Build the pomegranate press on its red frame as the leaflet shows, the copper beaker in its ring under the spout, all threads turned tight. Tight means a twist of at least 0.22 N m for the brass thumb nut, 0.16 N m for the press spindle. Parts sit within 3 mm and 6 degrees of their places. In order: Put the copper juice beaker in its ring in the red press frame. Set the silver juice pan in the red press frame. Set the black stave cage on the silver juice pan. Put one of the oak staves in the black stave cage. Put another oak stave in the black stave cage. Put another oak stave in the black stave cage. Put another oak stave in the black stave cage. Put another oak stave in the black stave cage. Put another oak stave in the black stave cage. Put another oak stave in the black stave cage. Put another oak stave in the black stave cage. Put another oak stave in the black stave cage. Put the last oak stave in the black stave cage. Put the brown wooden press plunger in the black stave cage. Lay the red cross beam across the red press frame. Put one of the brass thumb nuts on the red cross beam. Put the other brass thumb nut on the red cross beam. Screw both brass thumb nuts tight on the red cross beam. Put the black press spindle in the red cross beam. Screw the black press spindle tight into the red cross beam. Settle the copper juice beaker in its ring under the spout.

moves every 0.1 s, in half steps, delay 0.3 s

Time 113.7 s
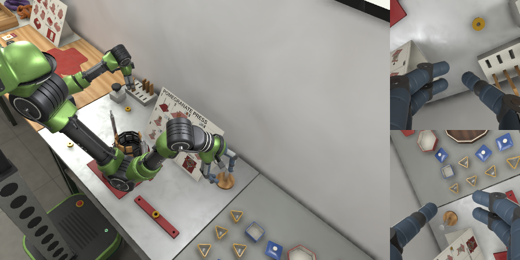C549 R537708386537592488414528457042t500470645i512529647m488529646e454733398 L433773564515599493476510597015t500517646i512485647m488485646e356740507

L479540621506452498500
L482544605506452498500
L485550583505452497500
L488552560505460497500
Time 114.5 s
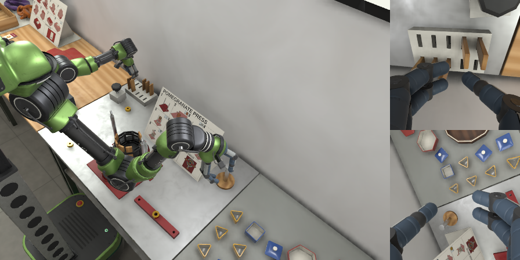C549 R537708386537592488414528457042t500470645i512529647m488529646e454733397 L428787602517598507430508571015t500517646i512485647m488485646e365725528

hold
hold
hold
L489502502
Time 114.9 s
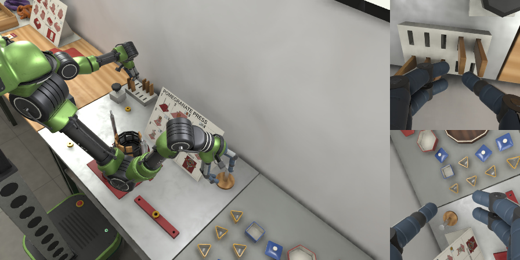C549 R537708386536592488414528457042t500470645i512529647m488529646e454733397 L428792603517598508426507567015t500517646i512485647m488485646e367722530

L486506505
L485508506501500502500
L489510505
L494516502
L497524499
L501532494
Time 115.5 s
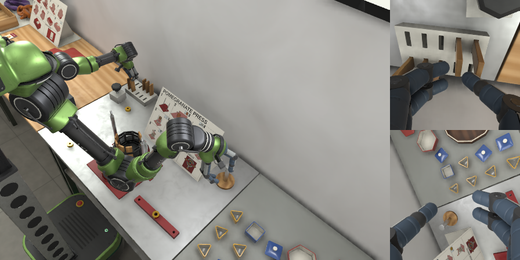C549 R537708386536592488414528457042t500470645i512529647m488529646e454733397 L426793604517598508427507567015t500517646i512485647m488485646e366722530

L504532492
L504526492
L504518495t500495500i500504500m500503500
L499512496t500495500i500505500m500504500
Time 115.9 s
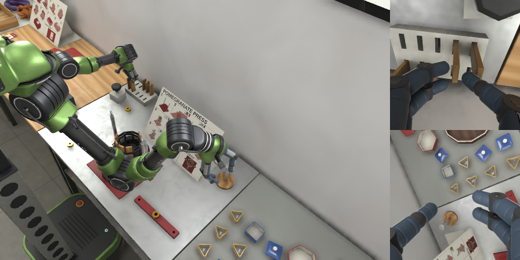C549 R537708386537592488414528457042t500470645i512529647m488529646e454733397 L426797604516598508426506567015t500517646i512485647m488485646e367721531

Lt500495500i500505500
Lt500495500i500505500m500504500
Lt500499500i500505500m500504500
Li500501499m500500501
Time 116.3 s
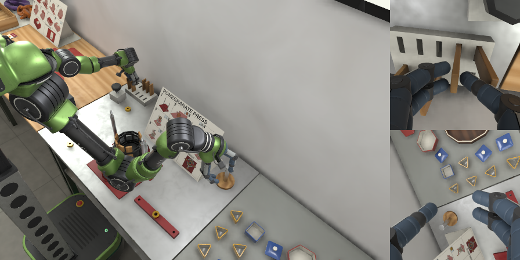C549 R537708385536592488414528457042t500470645i512529647m488529646e454733397 L427801603516598509426506567009t500513646i512487647m488486646e369719532

Lt500493497i500505498m500504498
Lt500486494i500508496m500508496
L496494501t500483492i500512495m500512495
L496472501m500511495
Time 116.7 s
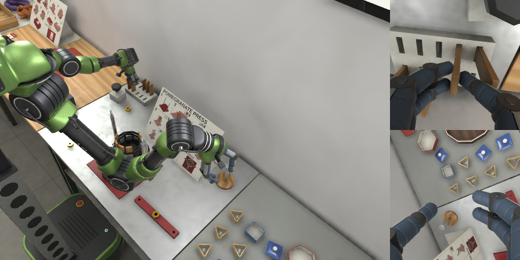C549 R537708386537592488414528457042t500470645i512529647m488529646e454733397 L427801603516598508426506567006t500512646i512490647m488489647e369719532

L497444499i500513494m500512495
L496408498
L496382498
L497360495499502498500
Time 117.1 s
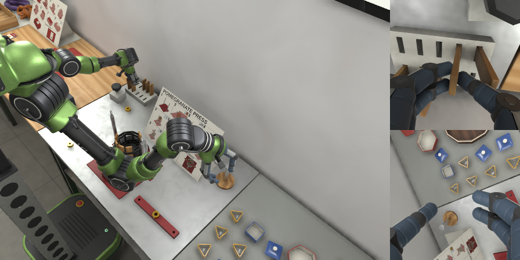C549 R537708386536592488414528457042t500470645i512529647m488529646e454733397 L427800603516598508426506567003t500509645i512490647m488489646e369719532

L498352487499508498500
L505362455497524499500
L514384418498540501500
L520410382498548501500
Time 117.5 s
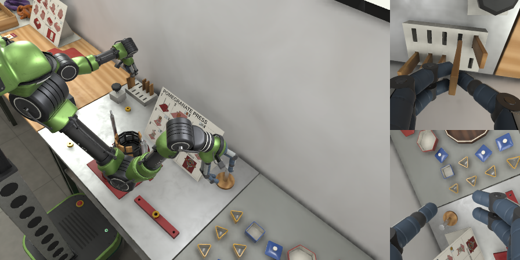C549 R537708386536592488414528457042t500470645i512529647m488529646e454733397 L427783603517598509427507568003t500509645i512490646m488489646e366724529

L521430362498550501500
L523446350497548499500
L524456348497546499500
L525464347497542499500
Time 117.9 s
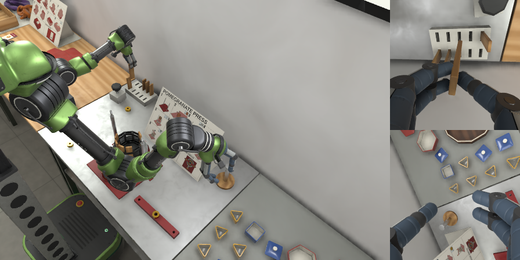C549 R537708386536592488414528457042t500470645i512529647m488529646e454733397 L430762593518598505440507579003t500509645i512490646m488489646e364728524

L524466345498542501500
L523470343498540501500
L523470343497542499500
L522472344497542499500
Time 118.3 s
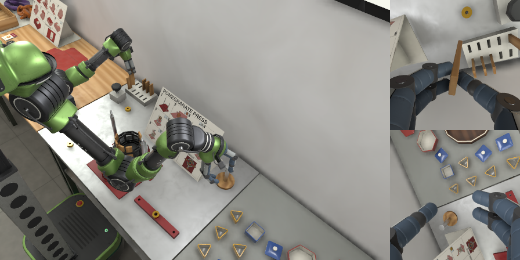C549 R537708385536592488414528457042t500470645i512529647m488529646e454733397 L434754567519598499463508592003t500509645i512490646m488489646e362735512

L522474344497542499500
L522476344497542499500
L522480344497542499500
L520486345497544499500
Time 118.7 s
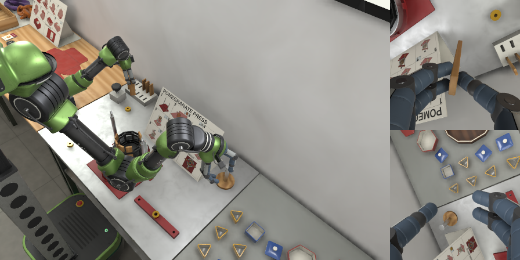C549 R537708386536592488414528457042t500470645i512529647m488529646e454733398 L439749541518598495485508599003t500509645i512490646m488489646e362738502

L519494348497546499500
L517504359499548498500
L514520376499548498500
L508542409499542498500
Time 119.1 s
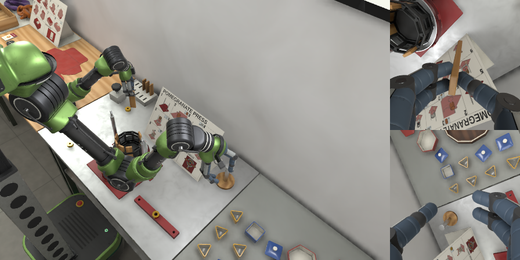C549 R537708386536592488414528457042t500470645i512529647m488529646e454733398 L443746515516598490510509599003t500509645i512490646m488489646e362739492

L505560443500532500500
L501568473498520501500
L499562488
L496544498
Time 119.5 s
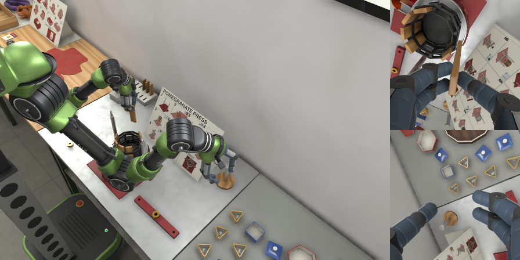C549 R537708385536592488414528457042t500470645i512529647m488529646e454733398 L446749494513598486536509593003t500509645i512490646m488489646e361740485

hold
hold
hold
L497498499
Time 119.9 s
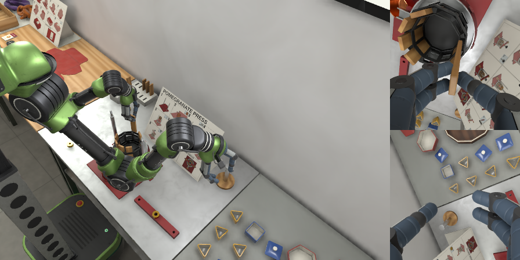C549 R537708386536592488414528457042t500470645i512529647m488529646e454733398 L447759490510598484544510589003t500509645i512490646m488489646e356743484

hold
L500500500501498497500
L503506501501496497500t500486493m500513494
L503512501
L500514500
L500516500500498500500
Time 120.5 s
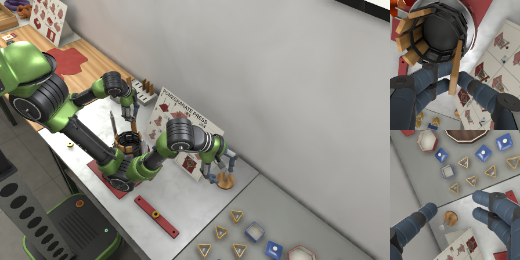C549 R537708386536592488414528457042t500470645i512529647m488529646e454733398 L447760490511598484544510589003t500509645i512490646m488489646e356743484

L497518499
L497518499
L497518499
L497514499
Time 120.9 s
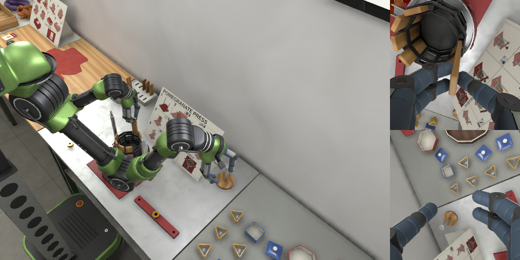C549 R537708386536592488414528457042t500470645i512529647m488529646e454733398 L448762490512598484542509590002t500509645i512490646m488489646e355743484

hold
hold
hold
L497518499
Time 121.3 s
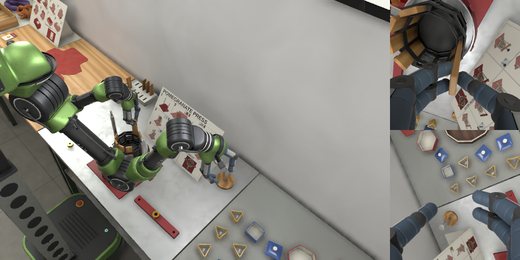C549 R537708386536592488414528457042t500470645i512529647m488529646e454733398 L448766490512598485542509590002t500509645i512490646m488489646e354744484

L497538499
L497556499
L496560501
L498556501
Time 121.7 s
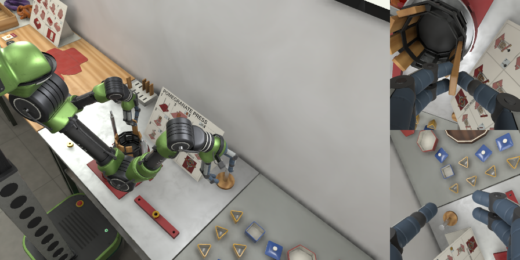C549 R537708386536592488414528457042t500470645i512529647m488529646e454733398 L448767490512598485542509590002t500509645i512490646m488489646e354744484

L498550501
L498540501
L497532499t500490496i500510496m500510496
Lt500496499i500503499m500503499
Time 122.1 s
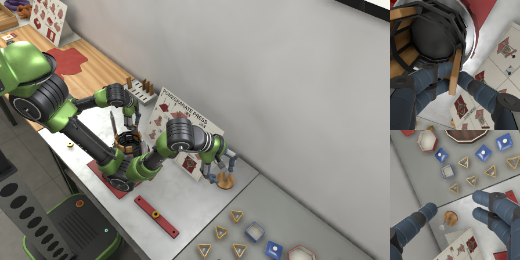C549 R537708386536592488414528457042t500470645i512529647m488529646e454733398 L448776491512598485542509590002t500509645i512490646m488489646e351745484

L497508499t500501500i500499500m500499500
Lt500502500i500498500m500498500
L497496499t500503500i500497500m500497500
L497476499t500503500i500497500m500497500
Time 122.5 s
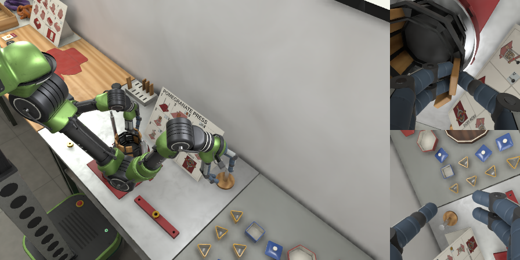C549 R537708386537592488414528457042t500470645i512529647m488529646e454733398 L448782491512598485542509590003t500510645i512490646m488489646e349746484

L498452501499498498500
L498434508489482498500t500502500m500499500
L496434519478462496500t500503500i500498500
L493444536462440494500
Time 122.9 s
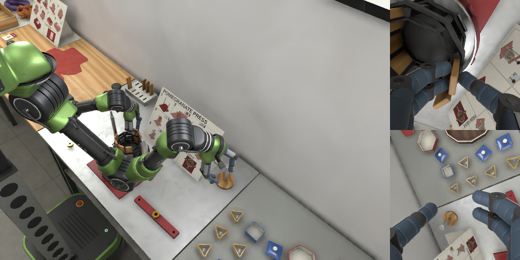C549 R537708386536592488414528457042t500470645i512529647m488529646e454733398 L448782491512598485542509590009t500513645i512487647m488486646e349746484

L495456552453426491500
L493470571447416490500m500499500
L493480585446412489500
L491490596447412490500
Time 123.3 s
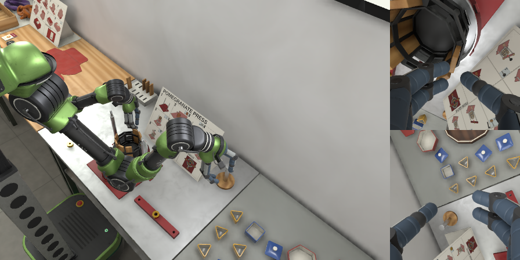C549 R537708385536592488414528457042t500470645i512529647m488529646e454733398 L448772493518596477526518595014t500516645i512485647m488485646e352745486

L491496603449412489500
L490500609449412489500
L489504614449410489500
L490508619449410489500
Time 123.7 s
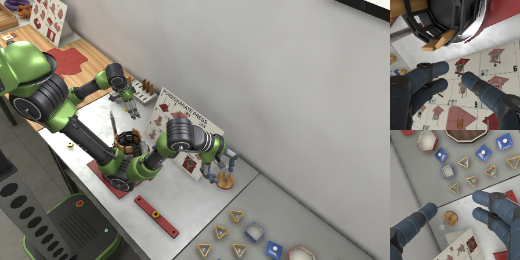C549 R537708386536592488414528457042t500470645i512529647m488529646e454733398 L448767505539584463482546587015t500517645i512484647m488484646e351745493

L489512622449410489500
L489514622449412489500
L489514624449412489500
L489516624447412490500
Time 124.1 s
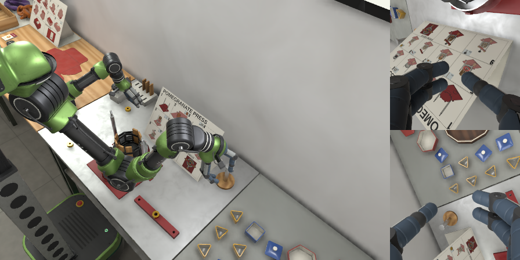C549 R537708386536592488414528457042t500470645i512529647m488529646e454733398 L447768524563570466450570551015t500517645i512484647m488484646e347745500

L489516624447410490500
L489518624447410490500
L489518622449410489500
L489520622449410489500
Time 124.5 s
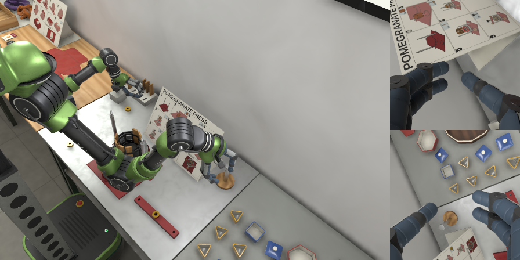C549 R537708386537592488414528457042t500470645i512529647m488529646e454733398 L446770545580558483441581499015t500517645i512484647m488484646e344745505

L490520619447410490500
L490522616446412489500
L491522613446412489500
L492524608446412489500
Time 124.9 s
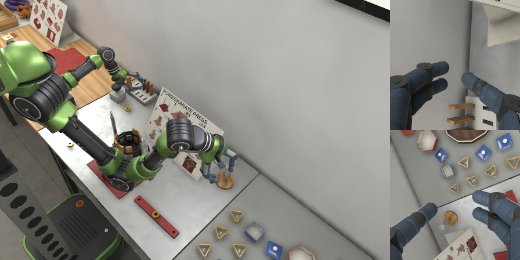C549 R537708386537592488414528457042t500470645i512529647m488529646e454733398 L445773566585552510460576449015t500517645i512484647m488484646e342744511

L493526602446412491500
L493528592447414490500
L493532582448416492500
L493532568453422491500
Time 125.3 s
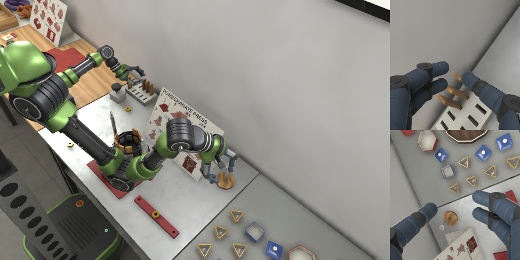C549 R537708386537592488414528457042t500470645i512529647m488529646e454733397 L444777586576554536500556417015t500517645i512484647m488484646e343742516

L495532552455428492500
L496530537460436491500
L498530526465446492500
L499536516477462494500
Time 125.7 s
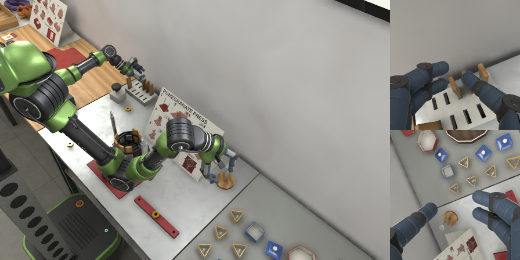C549 R537708386536592488414528457042t500470645i512529647m488529646e454733397 L443783601558564551544528415015t500517645i512484647m488484646e346739522

L496540508485476496500
L495530503
hold
hold
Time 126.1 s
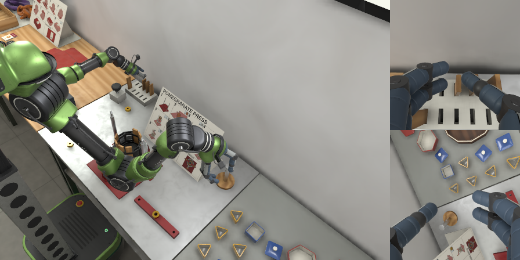C549 R537708386536592488414528457042t500470645i512529647m488529646e454733397 L442788606544573553571509430015t500517645i512484647m488484646e349736524

hold
L503504493
L506508491499502503500
L508510490
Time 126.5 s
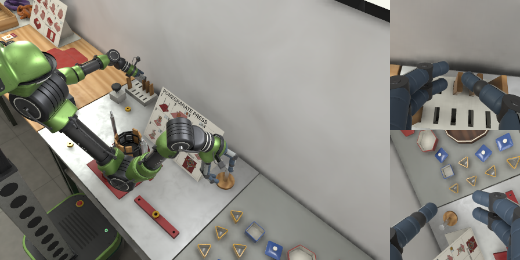C549 R537708386536592488414528457042t500470645i512529647m488529646e454733397 L442792607542574553574507433015t500517645i512484647m488484646e349736524

L503512493
L499520496500500500500
L496526498
L494530502
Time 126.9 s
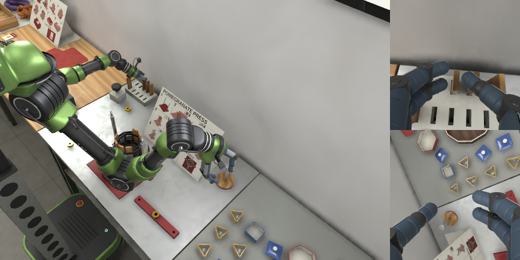C549 R537708386536592488414528457042t500470645i512529647m488529646e454733397 L443794606541574553574507433015t500517645i512484647m488484646e350736525

L490530507
L490526507
L491524504t500497500i500505500m500504500
Lt500497501m500505500
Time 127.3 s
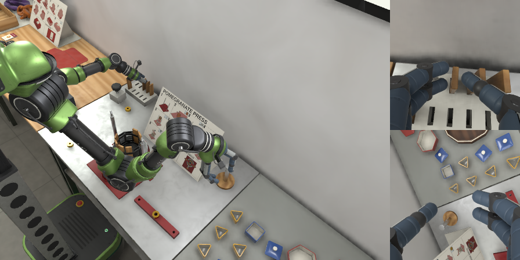C549 R537708386537592488414528457042t500470645i512529647m488529646e454733397 L443798606541574553574507433015t500516645i512484647m488484646e351735525

Lt500497501i500505500
Lt500497501i500506500m500505500
Lt500502500i500501499m500505500
L497500499t500499500i500502499m500501500
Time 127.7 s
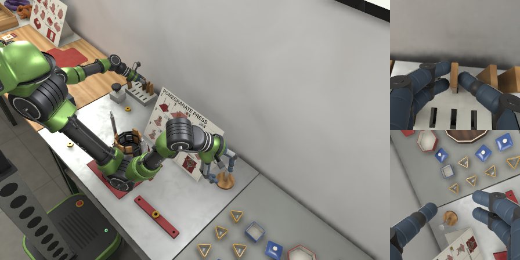C549 R537708386537592488414528457042t500470645i512529647m488529646e454733398 L442801607541574553574507433007t500511645i512487647m488487647e351734527

Lt500494497i500506497m500504498
Lt500488495i500511496m500508496
L497496499t500484492i500514494m500512494
L497472499
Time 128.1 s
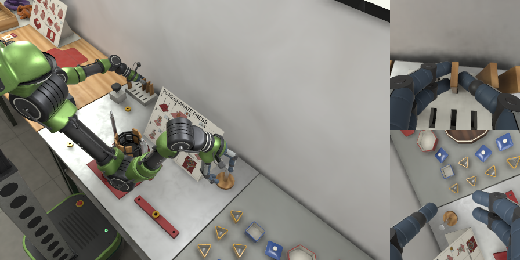C549 R537708386537592488414528457042t500470645i512529647m488529646e454733397 L442802607541574553574507433005t500511645i512488647m488489647e351734527

L497442499
L497404499
L497376499t500486494
L495356493
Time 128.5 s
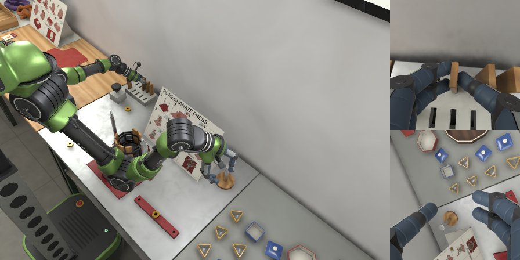C549 R537708386536592488414528457042t500470645i512529647m488529646e454733397 L442800607541574553574507433002t500509644i512489646m488490646e351734526

L496348483
L493362447501498502500
L489386406
L484414368502498503500
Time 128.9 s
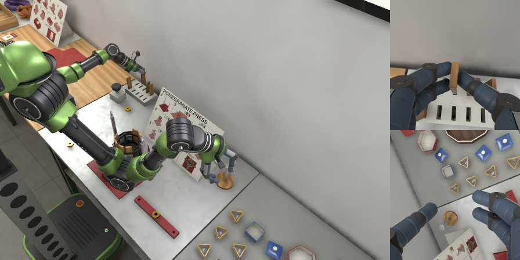C549 R537708386537592488414528457042t500470645i512529647m488529646e454733397 L442780606541574553574507433002t500509644i512489647m488490646e349737524

L483432349
L482448340
L482458340
L481464338
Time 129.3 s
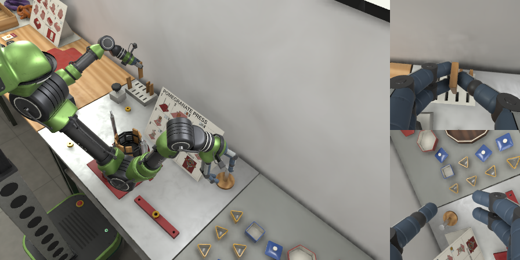C549 R537708386536592488414528457042t500470645i512529647m488529646e454733397 L441761591540574554574509433002t500509645i512489647m488490646e346741516

L481466338500502500500
L480468337
L480470337
L480474337
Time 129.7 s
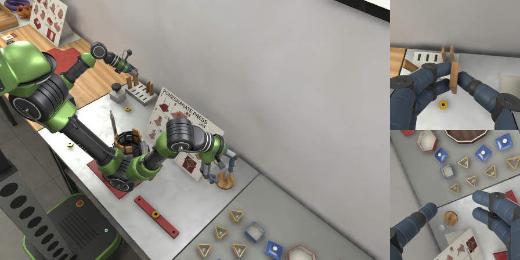C549 R537708385536592488414528457042t500470645i512529647m488529646e454733398 L438754564539574554574509434002t500509645i512489647m488490646e340747503

L480474337498502501500
L477478336
L477480336498504501500
L475486337
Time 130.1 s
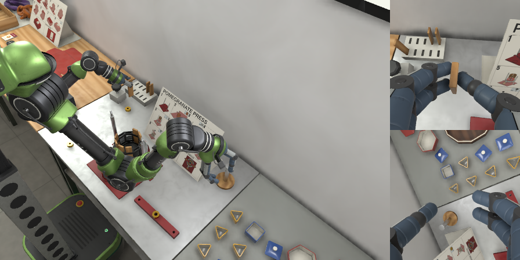C549 R537708385536592488414528457042t500470645i512529647m488529646e454733398 L436749537540574555574510433002t500509645i512489647m488490646e332750492

L476492342499504498500
L477504353
L479518371
L484542402
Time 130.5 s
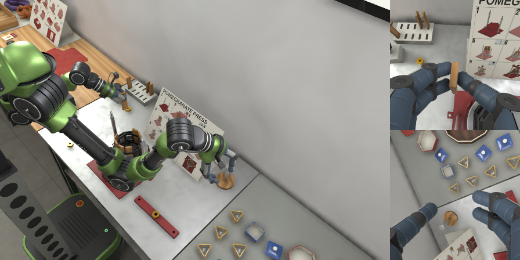C549 R537708386536592488414528457042t500470645i512529647m488529646e454733398 L433746510540574554573510432002t500509645i512489647m488490646e327751486

L489560435
L492570467500500500500
L493566486
L495544496
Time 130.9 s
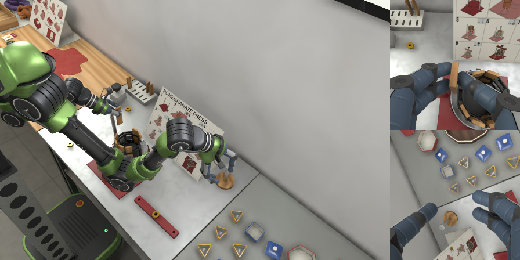C549 R537708385536592488414528457042t500470645i512529647m488529646e454733398 L430750489541574553572509431002t500509645i512489647m488490646e322752483

hold
hold
hold
L497500499
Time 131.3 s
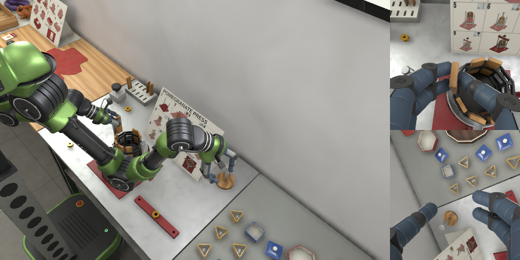C549 R537708386536592488414528457042t500470645i512529647m488529646e454733398 L429760486541574553572510432002t500509645i512489647m488490646e317752484

hold
L497502499
L499506498501496497500
L499510498501496494500
L499514498
L497516499501498497500
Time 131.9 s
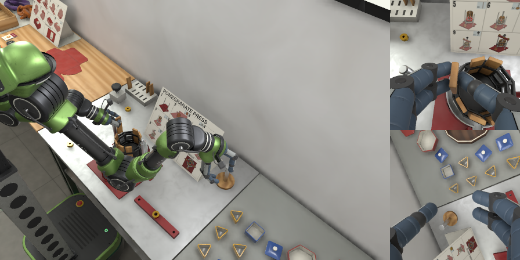C549 R537708386536592488414528457042t500470645i512529647m488529646e454733398 L430760486541574553572509431002t500509645i512489647m488490646e316752484

L497520499
L498520501
L498518501
L497512502
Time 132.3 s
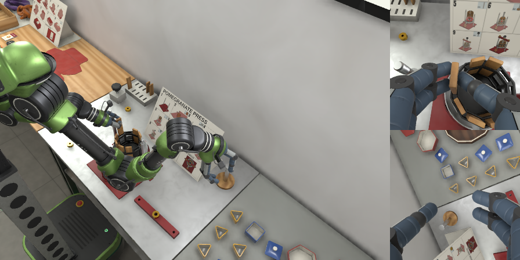C549 R537708386536592488414528457042t500470645i512529647m488529646e454733398 L430763486541573554574508433002t500509645i512489647m488490646e315752484

L496506501
hold
L497500499
hold
